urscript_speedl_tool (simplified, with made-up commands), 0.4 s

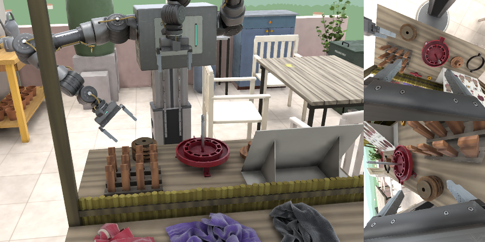R -254 634 1352, 68 73 -2, -67 62 -42, 110. L -35 377 1381, 0 100 0, 97 0 23, 110. Base. Camera 802, -1 41 91, 100 2 0

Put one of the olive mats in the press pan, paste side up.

right: speedl(in_tool([-0.016, -0.086, 0.066, 0.19, -0.02, -1.17]), a=5)
right: rq_move(0)
left: speedl(in_tool([0.000, 0.000, 0.000, 0.00, 0.00, 0.00]), a=5)
left: rq_move(0)
set_base([0.000, 0.000, 0.000])
